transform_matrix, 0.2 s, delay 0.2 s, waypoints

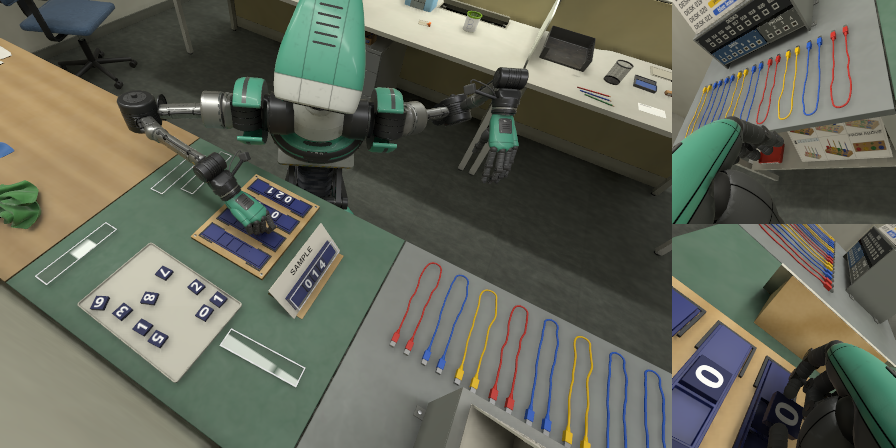R 433 -155 36, 8 8 -99, 51 85 11, 14, tips 17 26 107, 18 66 109, 6 44 63, -10 42 56, -22 42 51. L 301 459 216, 0 0 -100, -100 0 0, 96, tips 15 12 123, 21 -106 124, 4 -106 125, -13 -107 122, -28 -104 102. Base. Camera 973 -14 821, -59 8 -81, 1 100 9
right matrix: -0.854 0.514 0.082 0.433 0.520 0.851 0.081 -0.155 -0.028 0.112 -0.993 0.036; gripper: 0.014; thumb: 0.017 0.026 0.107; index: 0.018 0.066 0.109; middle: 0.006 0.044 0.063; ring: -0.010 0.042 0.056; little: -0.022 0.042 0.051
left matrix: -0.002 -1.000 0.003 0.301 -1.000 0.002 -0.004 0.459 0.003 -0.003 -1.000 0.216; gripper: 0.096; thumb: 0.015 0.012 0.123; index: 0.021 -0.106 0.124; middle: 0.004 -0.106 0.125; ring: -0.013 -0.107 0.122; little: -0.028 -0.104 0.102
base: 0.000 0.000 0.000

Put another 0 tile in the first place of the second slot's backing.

right matrix: -0.860 0.505 0.075 0.429 0.510 0.856 0.083 -0.153 -0.022 0.110 -0.994 0.032; gripper: 0.000; thumb: 0.017 0.032 0.105; index: 0.018 0.058 0.105; middle: 0.007 0.044 0.063; ring: -0.010 0.043 0.056; little: -0.021 0.041 0.052
left matrix: 0.000 -1.000 -0.001 0.300 -1.000 0.000 0.000 0.458 0.000 0.001 -1.000 0.216
